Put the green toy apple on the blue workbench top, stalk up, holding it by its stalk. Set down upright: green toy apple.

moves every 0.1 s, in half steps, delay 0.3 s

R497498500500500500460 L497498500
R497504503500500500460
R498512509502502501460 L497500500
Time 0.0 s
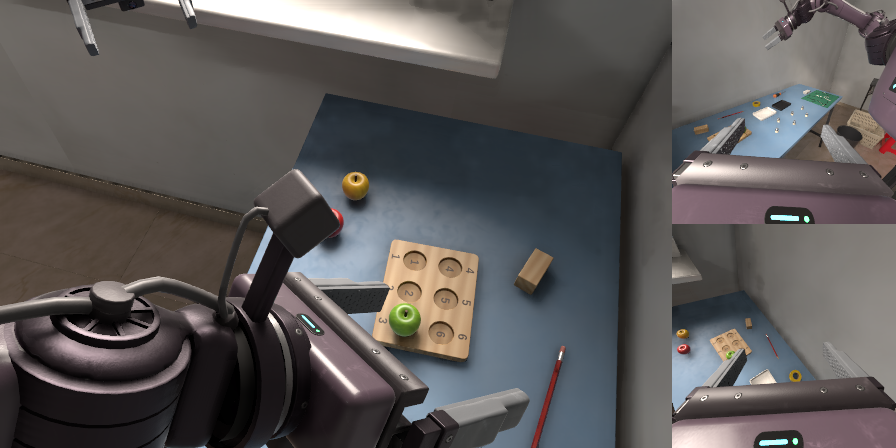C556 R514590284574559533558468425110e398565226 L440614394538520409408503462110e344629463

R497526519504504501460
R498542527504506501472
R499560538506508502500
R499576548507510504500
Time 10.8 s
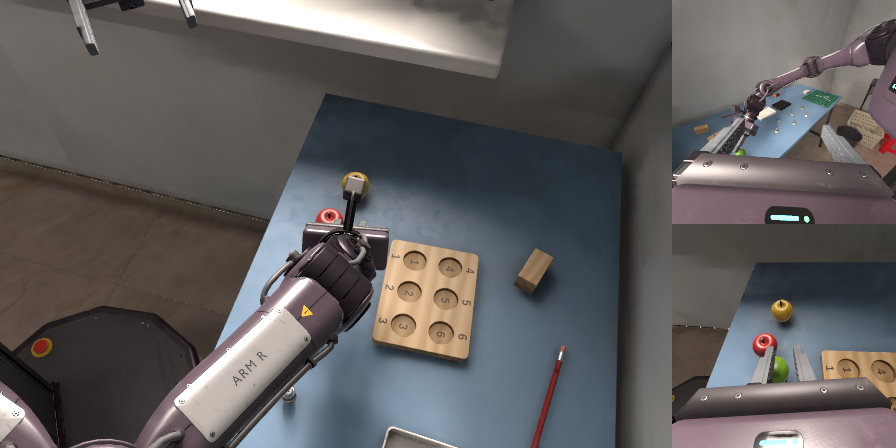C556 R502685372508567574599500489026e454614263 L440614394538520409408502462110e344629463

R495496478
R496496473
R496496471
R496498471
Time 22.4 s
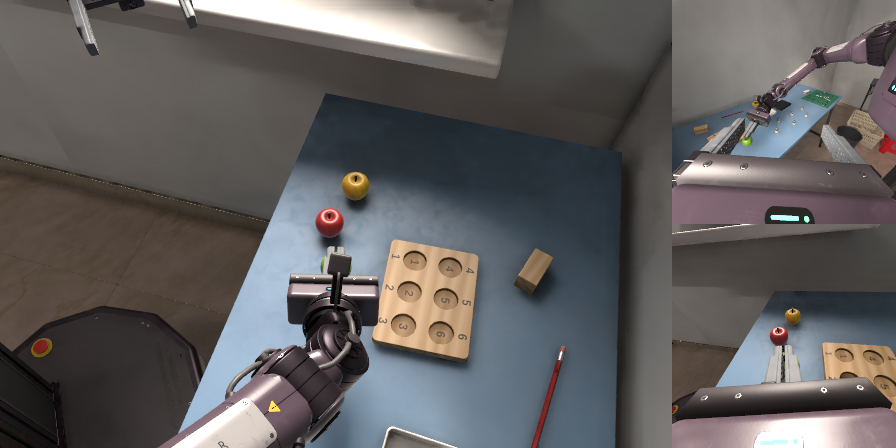C556 R497677356503542591600500496003e448602249 L440614394538520409408502462110e344630463

R498524499
R497516500
R497512500
R498510499
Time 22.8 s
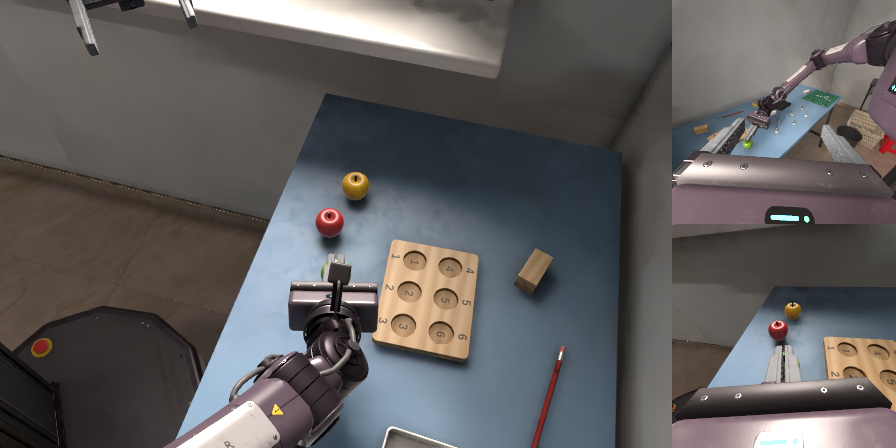C556 R497683356503542591600500496003e449604250 L440614394538520410408502462110e344630463

hold
hold
hold
R498504499498500499518
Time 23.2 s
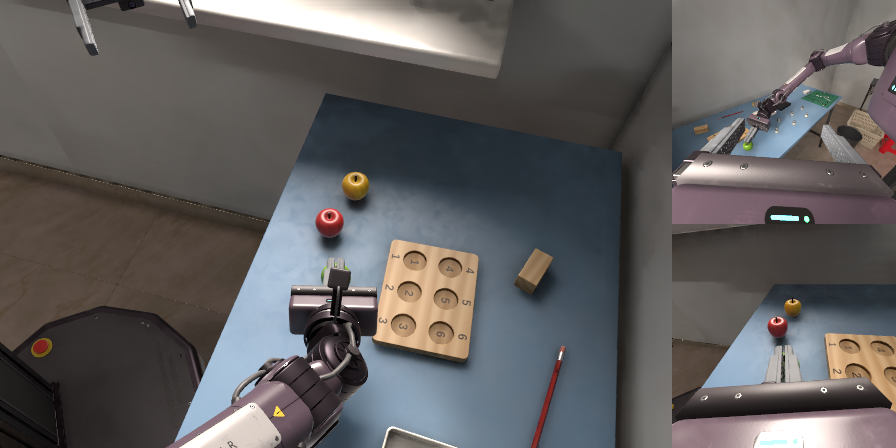C556 R497685356503542591600500497003e450606251 L440614394538520409408503462110e344630463

hold
hold
R498504499499500502500
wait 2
R497492497500500500540
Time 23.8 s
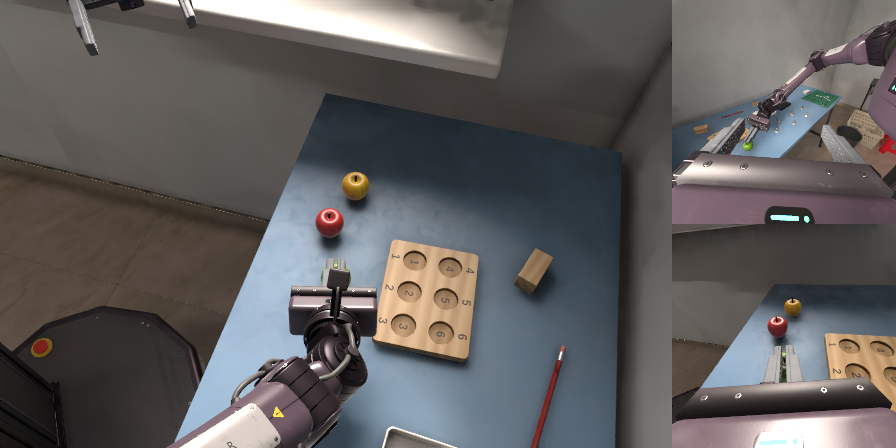C556 R497685356503542591600500497012e449606252 L440614394538520409408502462110e344630463

R498488493500500500540
R497478485500500500540
R498464475500500500540
R498448465500500500540
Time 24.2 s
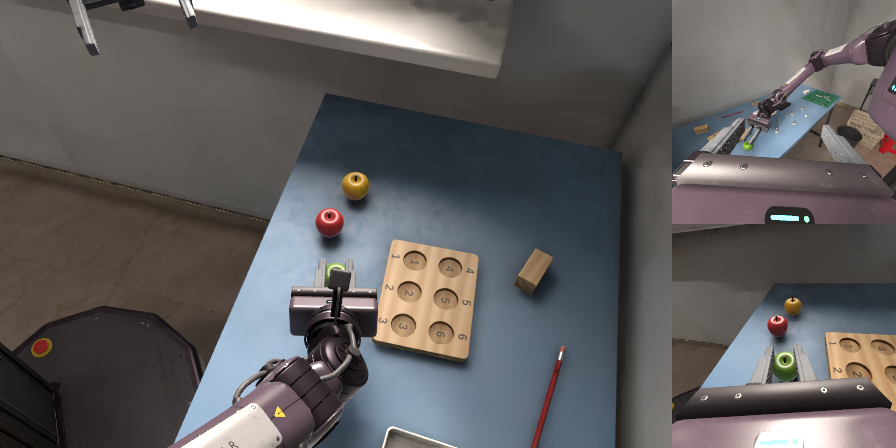C556 R497685356503542591600500497034e449606251 L440614394538520409408502462110e344630463

R497436456500500500540
R495436456500500500540e471460466
R495444462500500500534e478464474
R497460472
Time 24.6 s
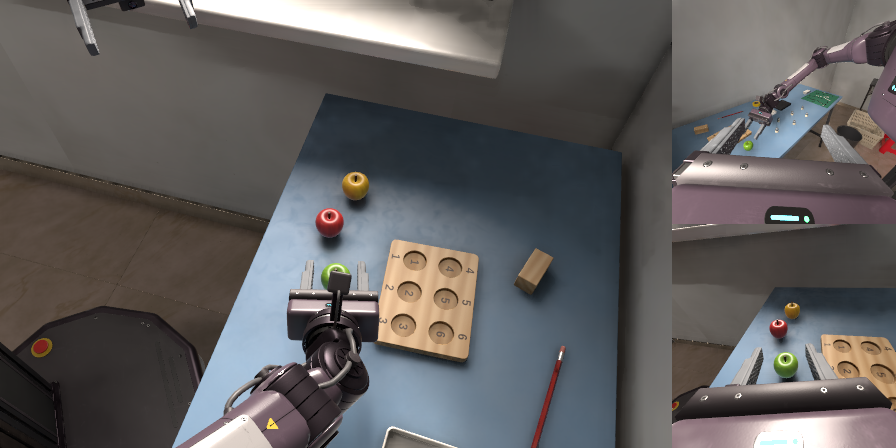C556 R497678351503542591600500496061e446601246 L440614394538520409407502462110e344630463

R498474483
R499484492
hold
hold
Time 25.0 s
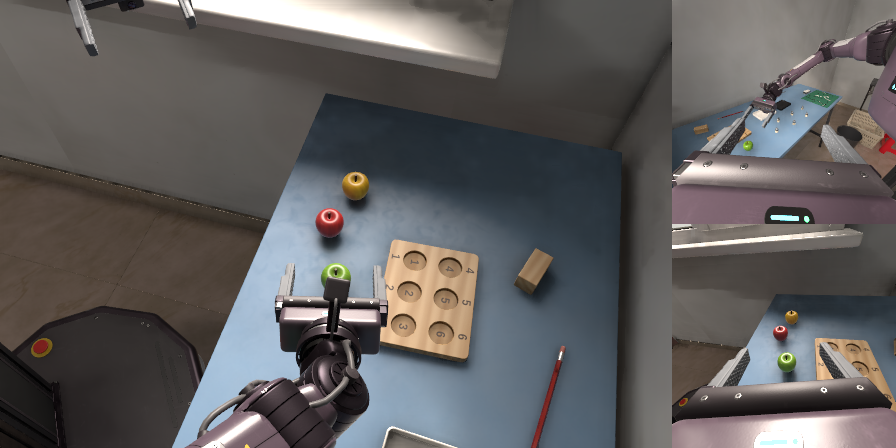C556 R496666342503543590600500496101e440593239 L440614394538520409408502462110e344630463

R497498500
hold
hold
hold
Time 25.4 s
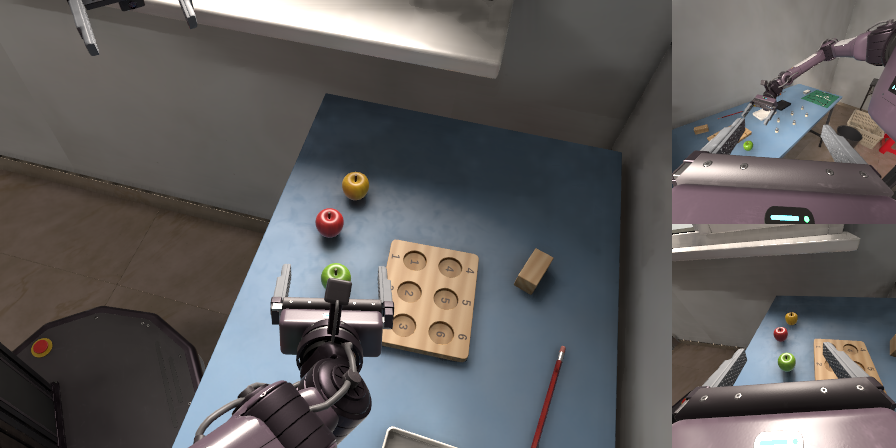C556 R497664341503542591600500496110e439592239 L440614394538520409408502462110e344630463

hold
hold
hold
hold
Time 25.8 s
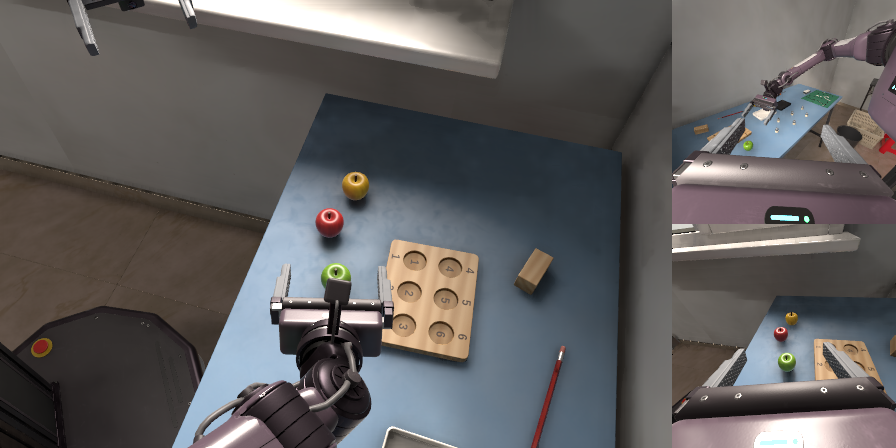C556 R496664341503542591600500496110e439592238 L440614394538520409408502462110e344630463

hold
hold
hold
hold
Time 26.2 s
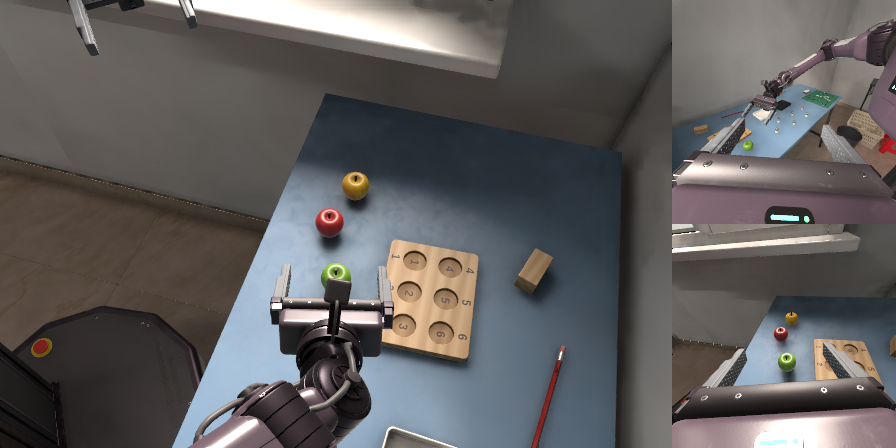C556 R496664341503542591600500496110e439592238 L440614394538520409408502462110e344630463

done
